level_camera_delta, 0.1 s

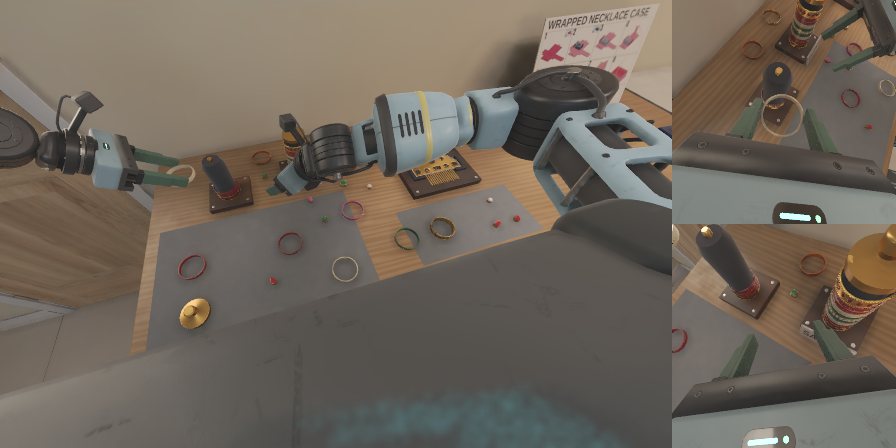R -127 402 376, -59 72 38, 53 -1 84, 78. L -335 342 340, 57 71 42, 59 0 -80, 58. Base. Camera 1330, 0 85 53, 100 0 0

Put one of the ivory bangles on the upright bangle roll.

R550506519499504499500 L527485532500500500490 B500500500
